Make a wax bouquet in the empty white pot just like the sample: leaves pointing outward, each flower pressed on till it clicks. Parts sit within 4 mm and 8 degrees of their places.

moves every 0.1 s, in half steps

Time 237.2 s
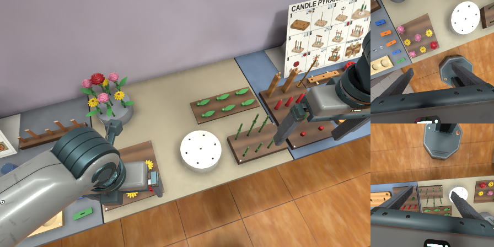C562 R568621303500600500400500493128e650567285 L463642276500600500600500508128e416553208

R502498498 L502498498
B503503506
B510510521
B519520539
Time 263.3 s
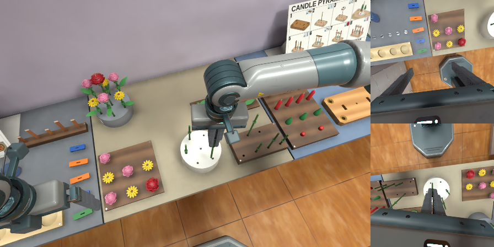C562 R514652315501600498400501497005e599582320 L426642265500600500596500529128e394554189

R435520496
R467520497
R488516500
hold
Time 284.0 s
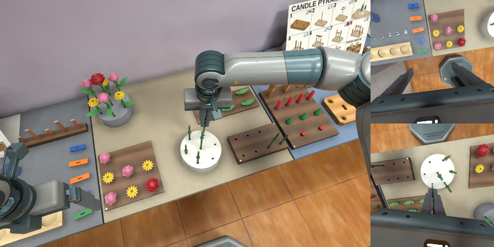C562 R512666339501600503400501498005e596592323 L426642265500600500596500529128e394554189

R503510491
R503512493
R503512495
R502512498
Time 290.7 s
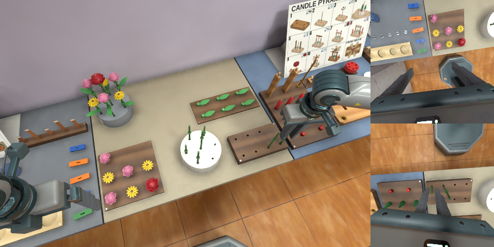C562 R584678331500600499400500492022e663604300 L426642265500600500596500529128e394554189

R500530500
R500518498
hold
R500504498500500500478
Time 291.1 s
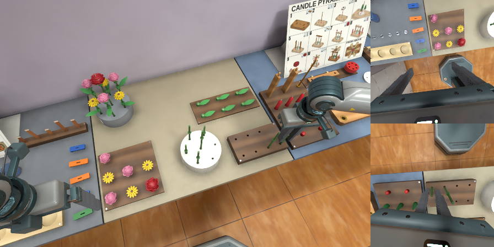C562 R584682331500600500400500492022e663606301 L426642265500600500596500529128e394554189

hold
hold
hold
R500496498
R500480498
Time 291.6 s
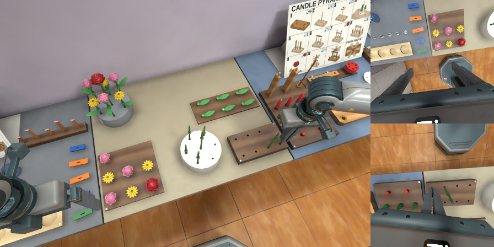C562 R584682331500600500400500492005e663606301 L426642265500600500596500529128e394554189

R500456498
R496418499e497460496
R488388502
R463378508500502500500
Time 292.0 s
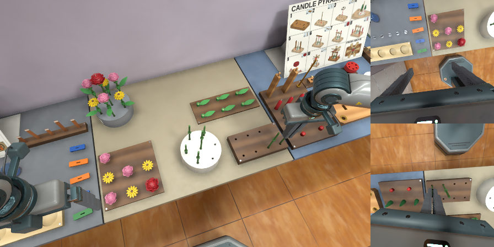C562 R584673332500600500400500492005e663602300 L426642265500600500596500529128e394554189

R433388514
R398416520498504498500
R370446522e377454568
R351472515500504498500e363464570
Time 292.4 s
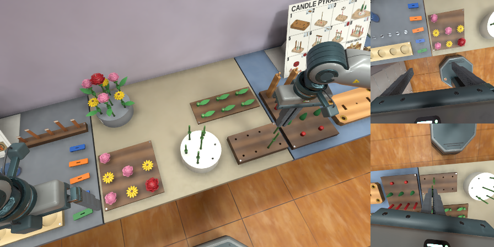C562 R571658335501600499400500493005e651593307 L426642265500600500596500529128e394553189

R345488504500504500500e358468562
R344498484e359476554
R347502463500504502500e361482546
R353506442500504502500e366484537
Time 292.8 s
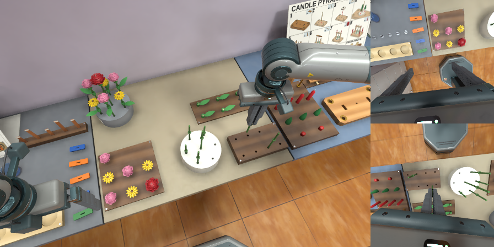C562 R546657334502600499400501495005e628588316 L426642265500600500596500529128e394553189

R361510426500504500500e371490530
R376516420e380492523
R395522421500502500500e393498517
R422526439e419502511
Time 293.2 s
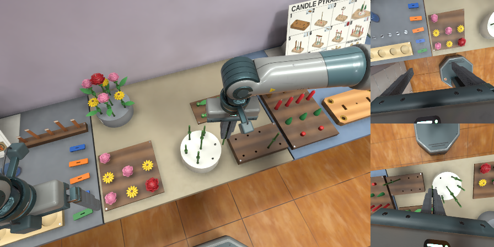C562 R525659323502600499400502497005e609586321 L426642265500600500596500529128e394553189

R451528457
R476524477
R492520489498500502500
hold
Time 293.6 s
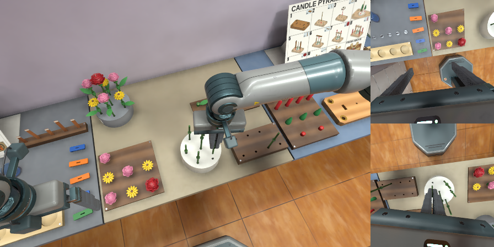C562 R519663318502600499400502498005e602587321 L426642265500600500596500529128e394554189

hold
hold
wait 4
R504498499
hold
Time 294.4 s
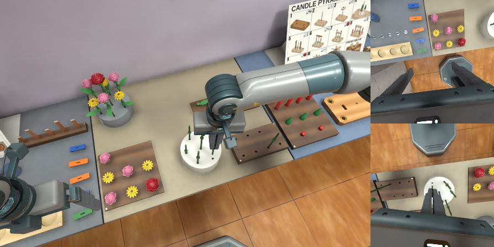C562 R519664318501600499400501498005e602588322 L426642265500600500596500529128e394554189

hold
R504500497
R503504493
R503506491502500500500
R502510490
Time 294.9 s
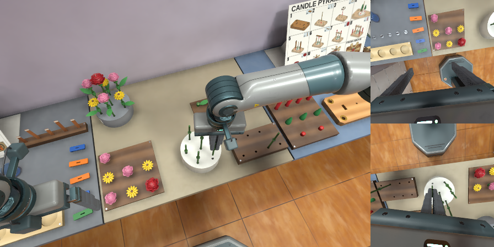C562 R519665317502600499400502498005e603588322 L426642265500600500596500529128e394554189

R502510490
R502510490502500500500
R503510491
R503512493
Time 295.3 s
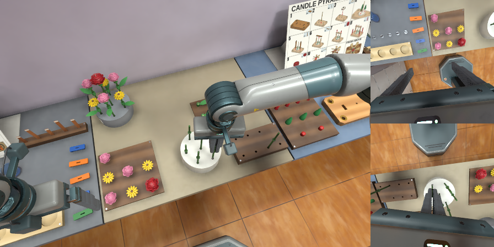C562 R519667316502600500400502498005e602589322 L426642265500600500596500529128e394554189

R503512495
R504514497
R504512497
R502514500
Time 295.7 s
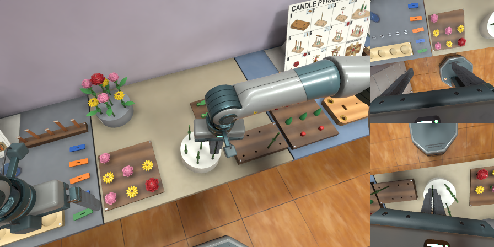C562 R519669315502600500400502498005e602590322 L426642265500600500596500529128e394554189

R502512498
R502514500
R502514500
R504514499
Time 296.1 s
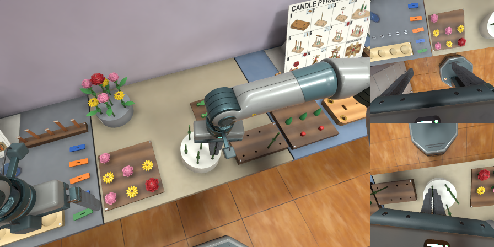C562 R519671315502600500400502498005e602591323 L426642265500600500596500529128e394554189

R502514500
R502512500
R502512500
R502514500
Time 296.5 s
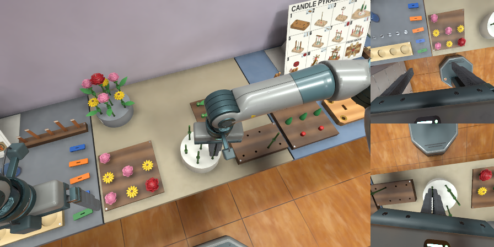C562 R519673315502600500400502498005e602593323 L426642265500600500596500529128e394554189

R502514500
R502514500
R502514500
R502514500
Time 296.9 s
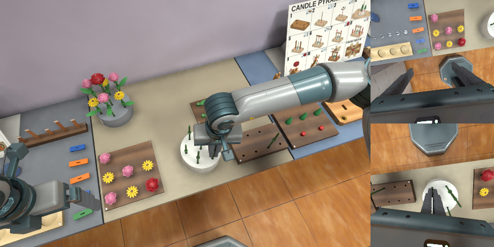C562 R519676315502600500400502498005e601594323 L426642265500600500596500529128e394554189

R502510500502500500517
R502506500
hold
hold
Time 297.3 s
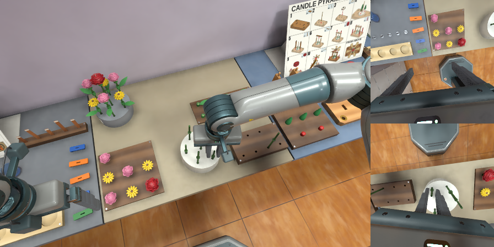C562 R519677315502600500400502498022e601595324 L426642265500600500596500529128e394554189

hold
hold
R504480497
R504460499
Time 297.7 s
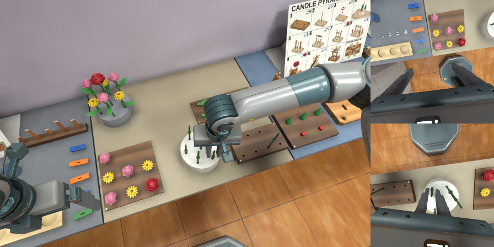C562 R519676315502600500400502498022e601595324 L426642265500600500596500529128e394554189

R506434499e511460490
R512418502e518452487
R539420506498500502500e544458485
R569430514498498502500e574470482
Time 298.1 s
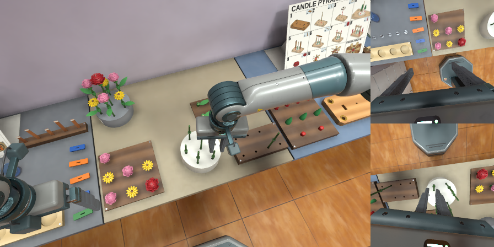C562 R522665316502600500400502498022e604588322 L425642265500600500596500529128e394554189

R605450522498496502500
R630466528
R645476532500496502500
R649482534500494502500e645518459
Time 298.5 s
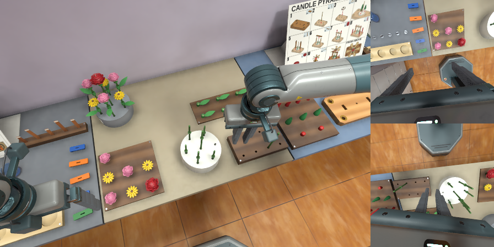C562 R541659321500600500400500496022e623587318 L426642265500600500596500529128e394554189

R651484533e640520452
R649484532500494500500e635518445
R638490529e619522445
R621496526500496500500e598526450
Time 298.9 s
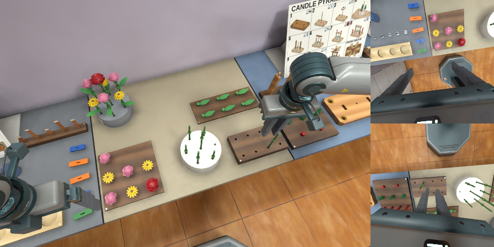C562 R564657326499600500400499493022e646590309 L426642265500600500596500529128e394554189

R586510517e567524465
R554518510
R525522504
R510518500
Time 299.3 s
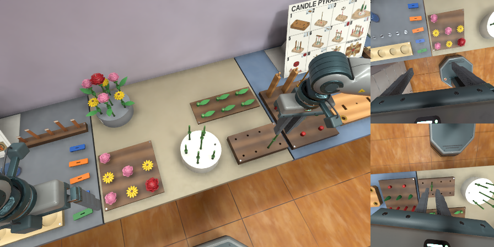C562 R573660328499600500400499492022e655594304 L426642265500600500596500529128e394553189

hold
hold
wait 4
R498498498
hold
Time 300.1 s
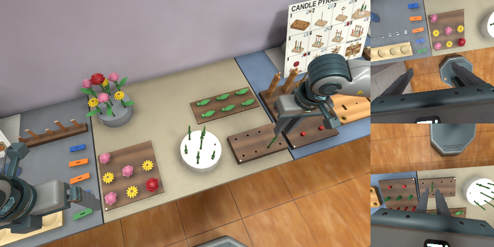C562 R573661328499600500400499492022e655594304 L426642265500600500596500529128e394553189

hold
hold
hold
R500514500
R500530502500500498500
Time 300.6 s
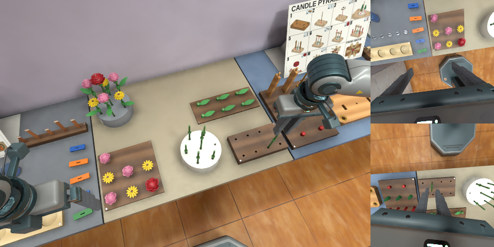C562 R573661328499600500400499492022e655595305 L426642265500600500596500529128e394553189

R500550502
R500558502
R500554502
R502544500
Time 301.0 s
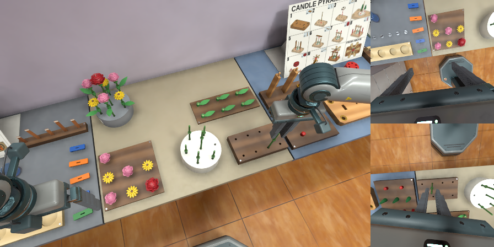C562 R572669329500600499400500492022e654599306 L426642265500600500596500529128e394553189

R502530500
R502518498
R500510498
R500504498500500500478
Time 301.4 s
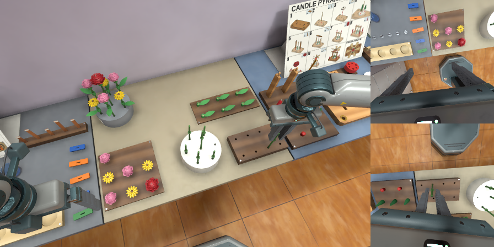C562 R573673329500600500400500492022e654601306 L426642265500600500596500529128e394553189

R500500498
hold
hold
R502494498
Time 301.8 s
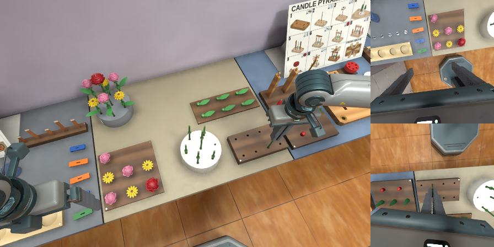C562 R573674329500600499400500492005e654601307 L426642265500600500596500529128e394553189

R502478498e498486498
R500458498e497474496
R494434499
R480420499
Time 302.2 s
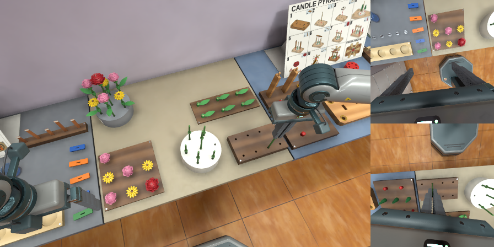C562 R572667329500600500400500492005e654598306 L426642265500600500596500529128e394554189

R446420502500502500500
R410432504500504498500
R373450505500506498500e377454554
R353462507502506498500e357454555
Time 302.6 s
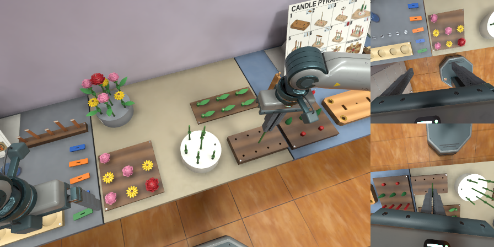C562 R558657330501600499400501494005e643591311 L426642265500600500596500529128e394554189

R343472506502506498500
R343476506502506500500
R351482505502506500500
R365488505
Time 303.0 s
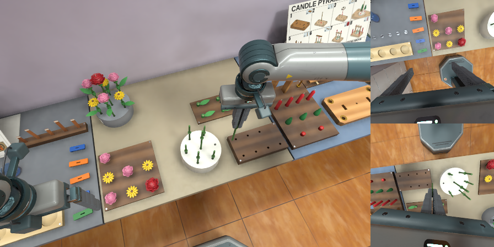C562 R534654331503600500400503497005e619585318 L426642265500600500596500529128e394554189

R395498504e395492516
R430506503502502502500
R464512500
R486512498
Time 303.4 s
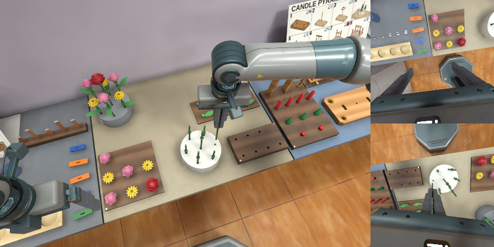C562 R522654332503600500400503498005e605584320 L426642265500600500596500529128e394553189

hold
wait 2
R502500500
hold
hold
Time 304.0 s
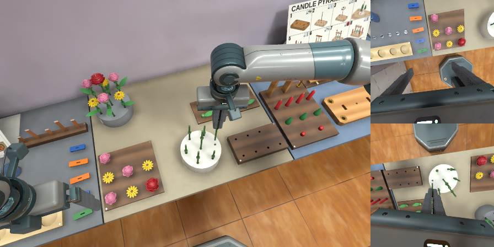C562 R522656332502600500400502498005e605585321 L426642265500600500596500529128e394553189

hold
hold
R504498499
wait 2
R503500495
R505502491
R504504487502500500500
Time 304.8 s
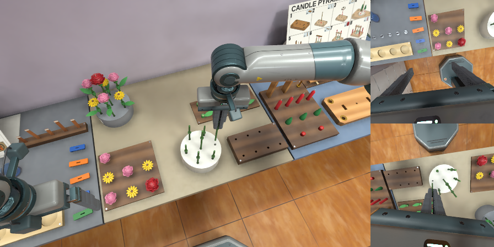C562 R522656331502600501400502498005e605585321 L426642265500600500596500529128e394553189

R504504487504500499500
R504506487
R504506487504500501500
R504508487
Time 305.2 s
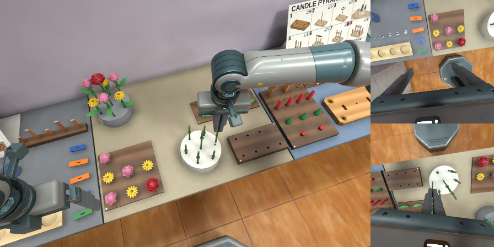C562 R522657329503600503400503498005e605585321 L426642265500600500596500529128e394553189

R502510490
R503512491502500500500
R503512495
R502512498
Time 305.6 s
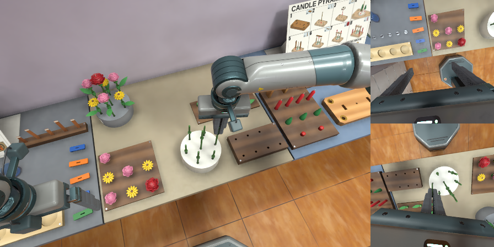C562 R522659328503600504400503498005e605585321 L426642265500600500596500529128e394553189

R502512498
R502512498
R504512497
R504514499
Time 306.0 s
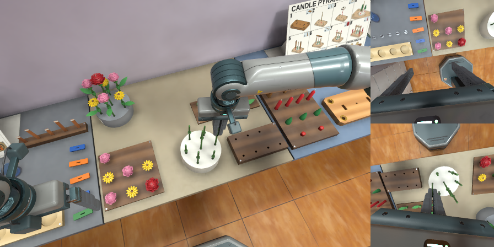C562 R522661328502600504400502498005e605587321 L426642265500600500596500529128e394553189

R504514499
R504514499
R504514497
R504514497
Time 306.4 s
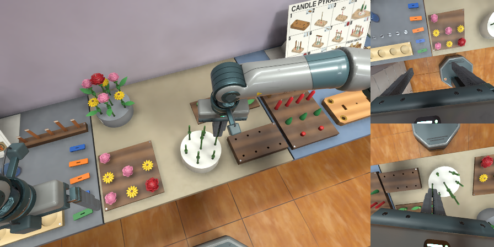C562 R522663328502600504400502498005e606588322 L426642265500600500596500529128e394553189

R504514497
R504514499
R504512499
R504514499
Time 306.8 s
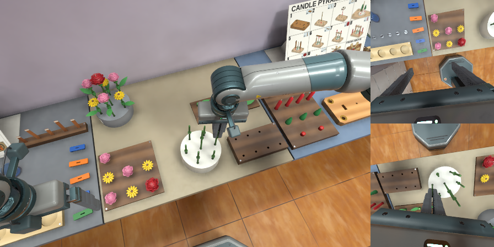C562 R522666328502600504400502498005e606589322 L426642265500600500596500529128e394553189

R502514498
R504514497
R504510497500500500517
hold
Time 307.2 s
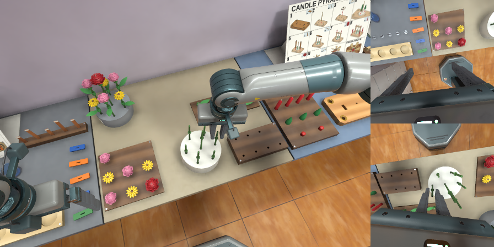C562 R522668328502600504400502498022e605591322 L426642265500600500596500529128e394553189

R502502500500500500500
hold
hold
hold
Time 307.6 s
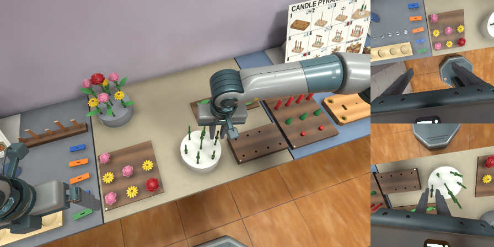C562 R522668328502600504400502498022e605591322 L426642265500600500596500529128e394553189

hold
R504478497
R504458497
R502434502e500464490
R501428506500504500500e496460488
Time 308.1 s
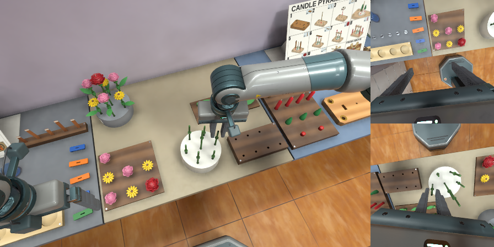C562 R522664328502600504400502498022e606589322 L426642265500600500596500529128e394553189

R496444525500516500500
R491476546498532500500
R483518573498560502500
R478552592498584502500
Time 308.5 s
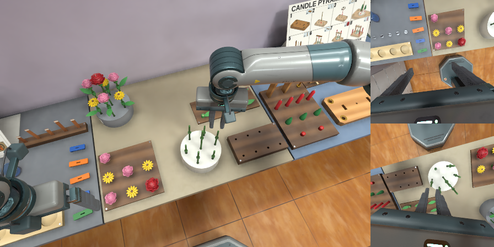C562 R521658334503600503401502513022e603586321 L426642265500600500596500529128e394554189

R473576603499604504500
R474588607499612504508e446550515
R474596605501616504500e441556513
R477602601501616504500
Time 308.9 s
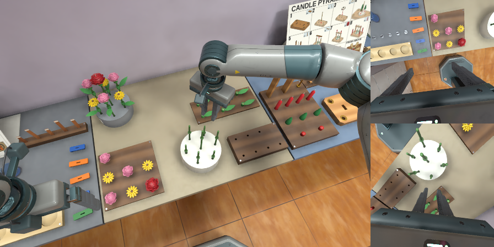C562 R516671351502600499424502565030e595593323 L426642265500600500596500529128e394554189

R479604588503604504500
R485604571503586504500
R491588548505556503500
R496568525
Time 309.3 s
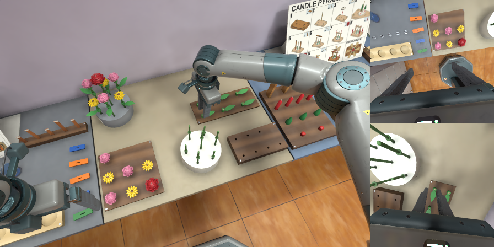C562 R513687363501600499464502593030e587603325 L426642265500600500596500529128e394554189

R500544510
R500528502
hold
hold
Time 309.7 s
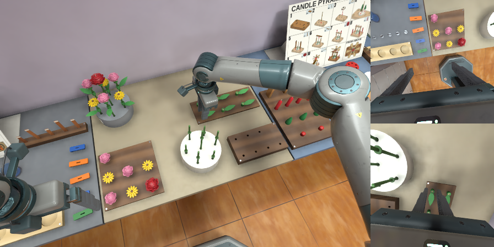C562 R513693365500600500469500595030e587607325 L426642265500600500596500529128e394554188

hold
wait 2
R504500499500502500500
R504504501
R504508501
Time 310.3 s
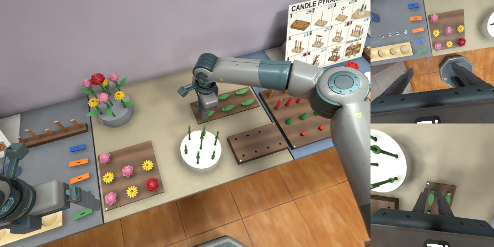C562 R513693365500600500469500595030e587607325 L426642265500600500596500529128e394554188

R504512501498502500500
R504512501
R502512500
R502512500
